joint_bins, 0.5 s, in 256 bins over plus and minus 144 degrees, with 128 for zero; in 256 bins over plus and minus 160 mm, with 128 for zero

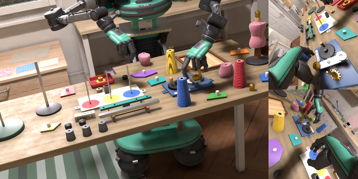R joints 75 58 -64 108 80 -62 2, 517 -135 140, 0 0 -100, 71 71 0, 30, tips 15 24 125, 24 69 125, 6 69 126, -10 40 66, -22 39 60. L joints 84 19 -68 39 99 -69 -59, 665 131 78, 0 -2 -100, -34 94 -2, 80, tips 15 1 124, 24 -94 126, 6 -94 125, -10 -40 66, -21 -39 59. Torso joints 223. Camera 2001 -187 671, -91 4 -42, 11 98 -14

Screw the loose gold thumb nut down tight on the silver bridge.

128 128 128 128 128 128 128 80 128 128 128 128 128 128 128 128 128 128 128 128 128 128 128 132 137 126 141 129 126 138 211 128 128 128 128 128 128 128 128 128 128 128 128 128 128 128 128
